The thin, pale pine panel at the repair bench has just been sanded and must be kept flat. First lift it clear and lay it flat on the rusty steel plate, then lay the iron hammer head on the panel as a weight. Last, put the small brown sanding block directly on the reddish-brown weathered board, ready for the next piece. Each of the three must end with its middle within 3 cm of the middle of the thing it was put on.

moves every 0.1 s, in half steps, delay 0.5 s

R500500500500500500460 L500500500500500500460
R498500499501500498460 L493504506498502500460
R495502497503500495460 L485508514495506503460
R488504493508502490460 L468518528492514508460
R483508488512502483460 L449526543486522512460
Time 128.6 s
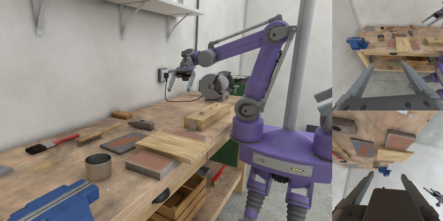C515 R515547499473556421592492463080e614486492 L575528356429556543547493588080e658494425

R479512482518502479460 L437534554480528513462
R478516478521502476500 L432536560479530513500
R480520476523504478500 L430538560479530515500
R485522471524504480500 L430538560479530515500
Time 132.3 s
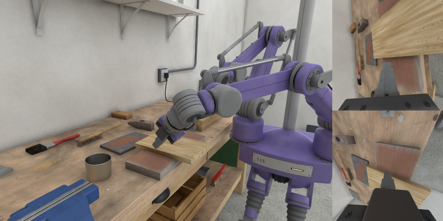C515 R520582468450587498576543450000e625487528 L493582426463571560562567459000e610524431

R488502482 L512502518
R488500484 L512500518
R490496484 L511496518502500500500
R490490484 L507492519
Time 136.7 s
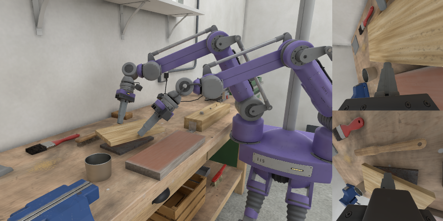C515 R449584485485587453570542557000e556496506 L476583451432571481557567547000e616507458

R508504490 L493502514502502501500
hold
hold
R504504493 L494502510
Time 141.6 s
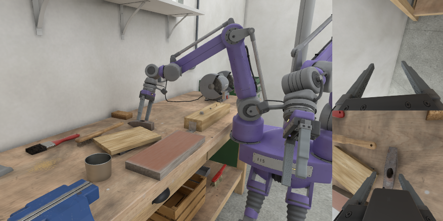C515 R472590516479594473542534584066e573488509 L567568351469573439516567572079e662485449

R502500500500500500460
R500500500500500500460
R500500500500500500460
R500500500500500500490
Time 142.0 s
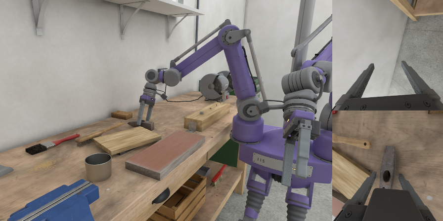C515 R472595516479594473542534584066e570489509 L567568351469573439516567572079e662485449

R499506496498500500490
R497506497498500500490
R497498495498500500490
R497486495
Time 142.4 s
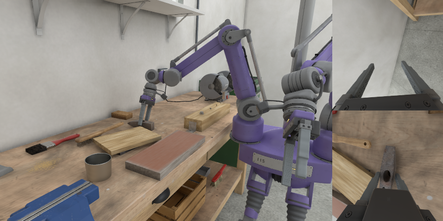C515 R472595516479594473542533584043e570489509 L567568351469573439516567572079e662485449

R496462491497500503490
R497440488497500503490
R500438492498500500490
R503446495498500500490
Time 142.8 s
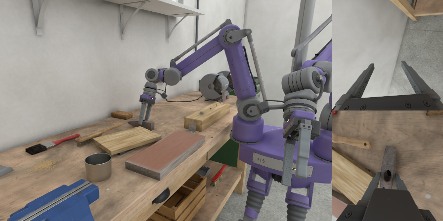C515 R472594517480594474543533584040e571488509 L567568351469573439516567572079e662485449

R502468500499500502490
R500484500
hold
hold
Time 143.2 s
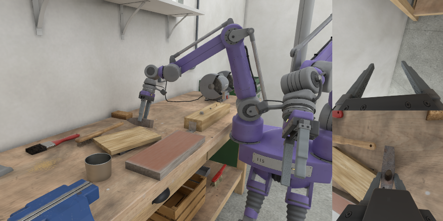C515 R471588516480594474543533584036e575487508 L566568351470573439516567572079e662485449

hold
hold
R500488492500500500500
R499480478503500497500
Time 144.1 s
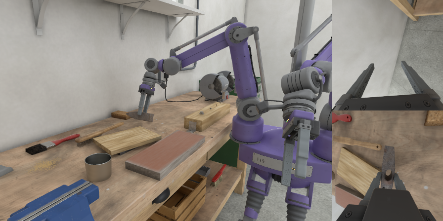C515 R471581514479594474543533584036e578486507 L567568351470573439516567572079e662485449

R483486395520500491500
R485504403517500492500
R487522413511500495500
R490536434
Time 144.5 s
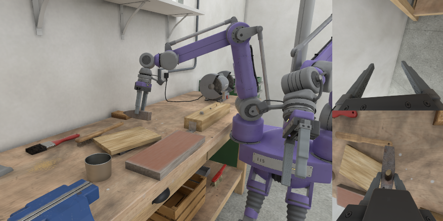C515 R469576502486598484545521587036e578486504 L567568351470573439516567572079e662485449

R494542456500500500500
R497536480 L502500501
R501526494
R502512500500500500500
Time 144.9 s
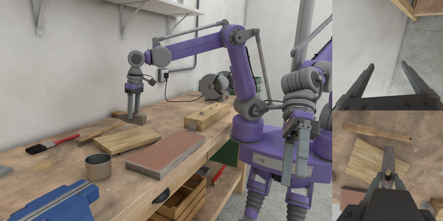C515 R465576478494600502546501589036e567491497 L567568351470573439516567572079e662485449

R502508500502500500530
hold
hold
hold
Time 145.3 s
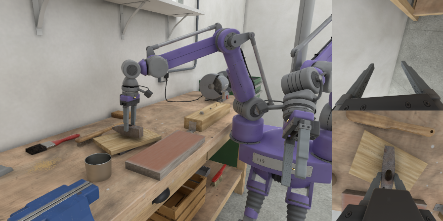C515 R464585469494600503546500589036e564494495 L567568351470573439516567572079e662485449

hold
hold
hold
hold
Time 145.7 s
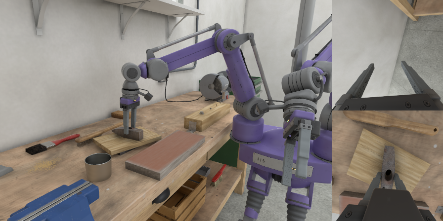C515 R464587469494600503546500589044e563494494 L567568351469573439516567572079e662485449

R500490500
R500476500
R500452502
R500432510500500502514
R495428532501500506500
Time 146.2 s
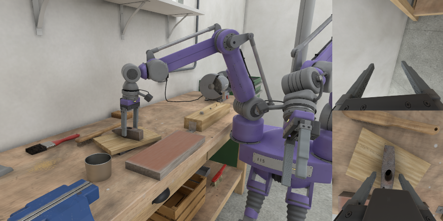C515 R464587469495600503546500589066e563494494 L567568351469573439516567572079e662485449

R487438559505500511500
R482462587508500515500
R478482604511500518500
R476496613511502518500
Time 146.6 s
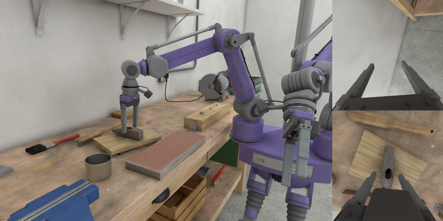C515 R464582469495600503546500589066e564493495 L567568351469573439516567572079e662485449

R474504615511502518500
R474508615511502518500
R474510615511500520500
R474514613511500520500
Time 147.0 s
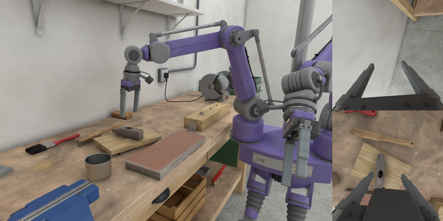C515 R462569481488599506546500589080e570490498 L567568351469573439516567572079e662485449

R474516613511502518500
R473516611511502518500
R473518611511500518500
R473522611511500518500
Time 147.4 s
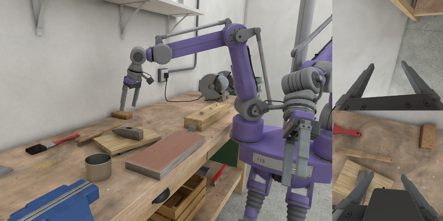C515 R456570505475596513547500588080e573488502 L567568351469573439516567572079e662485449

R471526610511502518500
R471532602511502518500
R472534589510502516500
R479528565507500513500
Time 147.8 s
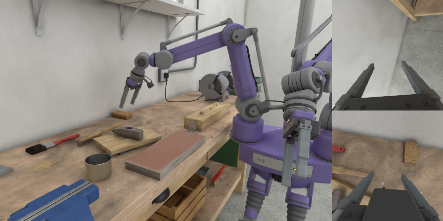C515 R450573529462590520547500588080e573488506 L567568351469573439516567572079e662485449

R487518538504500507500
R494510518
R497504505502500501500
hold
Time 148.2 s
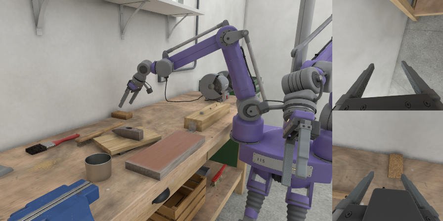C515 R444578552450583527548500588080e567490510 L567568351469573439516567572079e662485449

R500500500
hold
hold
hold
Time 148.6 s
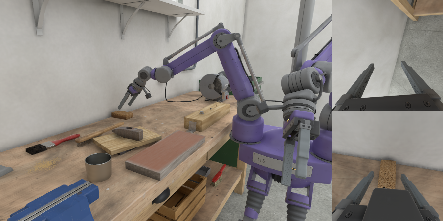C515 R441583562445578530548500588080e563492514 L567568351469573439516567572079e662485449

R496510501
R491522504
R483540508499500502500
R478552511
R478554511
R482544509
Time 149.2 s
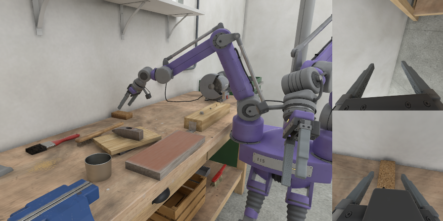C515 R441583562445578530548499588080e562492514 L567568351469573439516567572079e662485449

R489530505
R495516503
hold
hold
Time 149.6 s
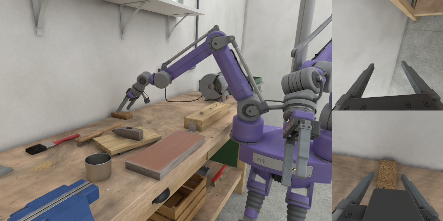C515 R438591564444577530548501588080e557495516 L567568351469573439516567572079e662485449

R500500500500502500460
R500500500500502500460
R500500498500500500460
R500500500500500500460
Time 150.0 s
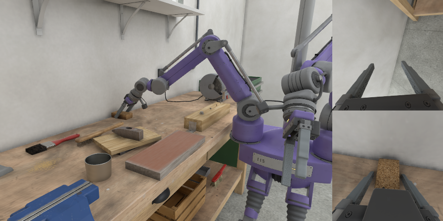C515 R435598565444577530548501588080e552499517 L567568351469573439516567572079e662485449

R500498500500500500490
R500492500500500500490
R501484498500500500490
R503472495
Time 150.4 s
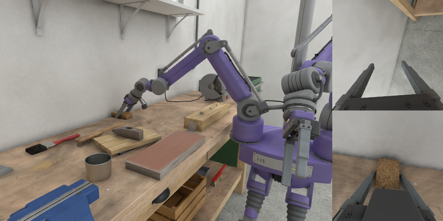C515 R435598565444577530548501588063e551499517 L567568351469573439516567572079e662485449

R505464495
R503466495
R501476498
R501488498
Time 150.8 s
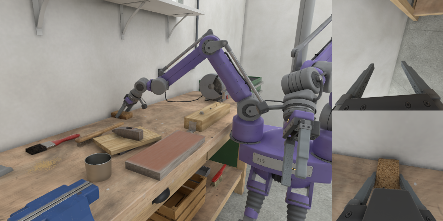C515 R435597565444578530548500588061e552499517 L567568351469573439516567572079e662485449

hold
hold
hold
R504496491
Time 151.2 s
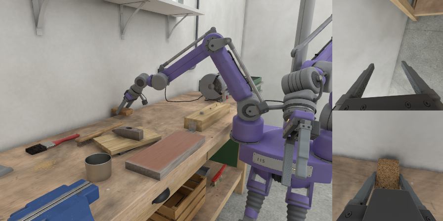C515 R436591564445578530548500588061e555496516 L567568351469573439516567572079e662485449

R512490481
R524482461500498500500
R532478445
R542474426500496500500
R549472414500496500500
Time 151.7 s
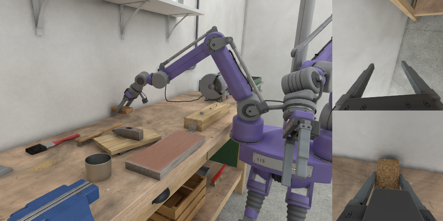C515 R436589564444577530548500588061e556496516 L567568351469573439516567572079e662485449

R554474409500496500500
R554478409500496500500
R552480409500494500500
R552480407
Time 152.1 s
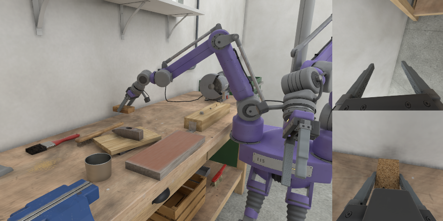C515 R440586557444577530548501588061e562492512 L567568351470573439516567572079e662485449

R554482407500496498500
R554484407500494498500
R554484407498494500500
R554486407498496500500
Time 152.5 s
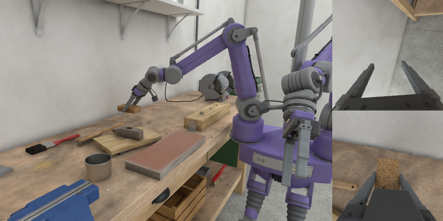C515 R451581538443577528545500589061e576487506 L567568351470573439516567572079e662485449

R554488409500496500500
R552488407500494500500
R554490407
R554492407500496500500
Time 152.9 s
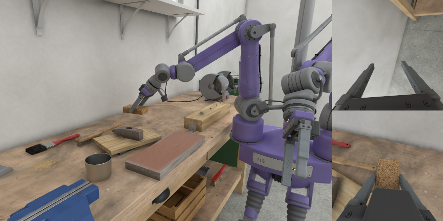C515 R463577518443578526542500591061e590484503 L567568351470573439516567572079e662485449

R554496407500494500500
R554498407498494499500
R554502407498496499500
R554506407500496500500
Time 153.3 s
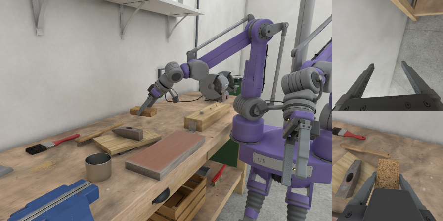C515 R474574498442577524539500592061e601483505 L567568351470573439516567572079e662485449

R552514407500494500500
R550524410
R545538421
R536550436500498498500
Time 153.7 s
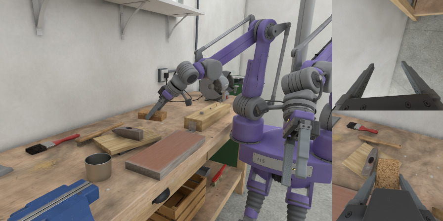C515 R486572478441577522536500593061e606483509 L567568351470573439516567572079e662485449

R524556455
R516554471
R509542486
R505530495
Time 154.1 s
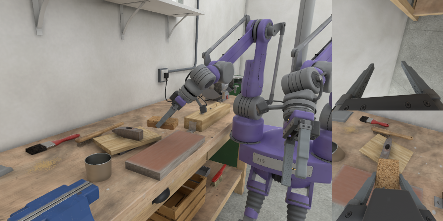C515 R497575459440577521533500594061e602483510 L567568351470573439516567572079e662485449

R500518500
R500508500500500500519
hold
hold
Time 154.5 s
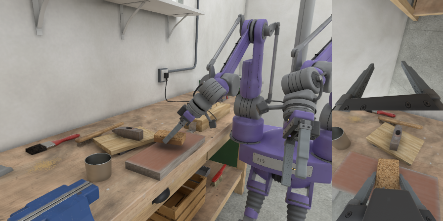C515 R503586448440577520532500595061e594484502 L567568351469573439516567572079e662485449

hold
hold
hold
hold
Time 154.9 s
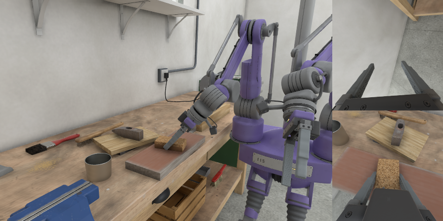C515 R504591448440578520532500595061e592484499 L567568351469573439516567572079e662485449

hold
R502494500
R506484499
R514466497
R521448493
R528430489
R532420488
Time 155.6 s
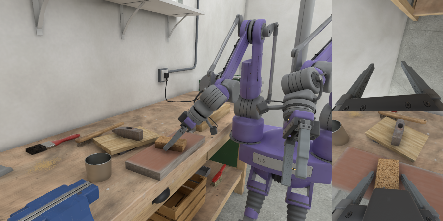C515 R504591448440578520532500595080e592484499 L567568351469573439516567572079e662485449

R535418490
R531426491
R521446493
R511468495
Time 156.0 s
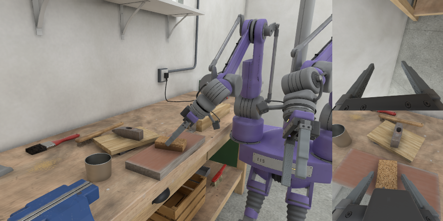C515 R506584447440578520532500595080e596483504 L567568351469573439516567572079e662485449

R505486497
R502496500
hold
hold
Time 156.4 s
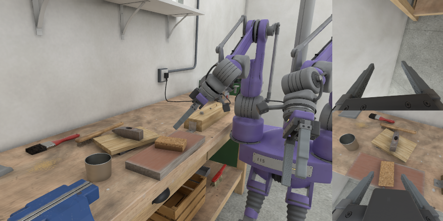C515 R513567445440578520532500595080e602483514 L567568351469573439516567572079e662485449

hold
hold
hold
hold
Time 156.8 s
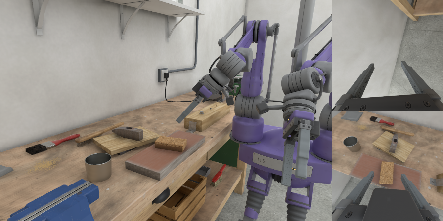C515 R515563444440578520532500595080e603483516 L567568351469573439516567572079e662485449

hold
hold
hold
hold
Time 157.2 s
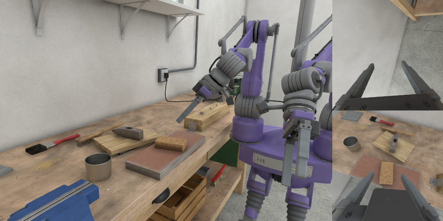C515 R515563444440578520532500595080e603483516 L567568351469573439516567572079e662485449

hold
hold
